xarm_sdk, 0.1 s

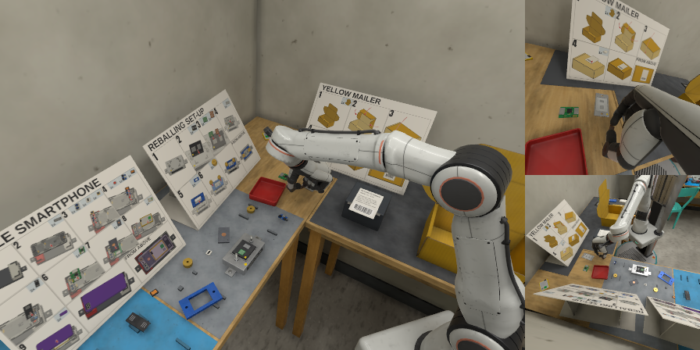R 630 176 47, 18 7 -98, 18 -98 -4, 3, tips 24 48 155, 26 81 157, 9 63 92, -14 60 82, -30 59 74. Camera -94 544 752, 74 -23 -63, -28 -96 2
arm.set_servo_cartesian([630.1, 176.4, 47.2, -177.7, -11.0, 9.9])
arm.set_gripper_position(18)
arm.move_thumb(24.2, 48.2, 154.9)
arm.move_index(26.0, 81.3, 157.0)
arm.move_middle(9.4, 63.4, 91.8)
arm.move_ring(-13.8, 59.9, 82.0)
arm.move_little(-30.5, 58.7, 74.3)

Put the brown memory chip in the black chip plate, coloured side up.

arm.set_servo_cartesian([614.0, 198.2, 66.1, -173.2, -17.6, 20.1])
arm.set_gripper_position(1)
arm.move_thumb(24.5, 52.5, 153.2)
arm.move_index(26.7, 76.9, 154.9)
arm.move_middle(9.4, 63.5, 91.7)
arm.move_ring(-14.0, 59.7, 82.1)
arm.move_little(-29.9, 58.4, 75.0)
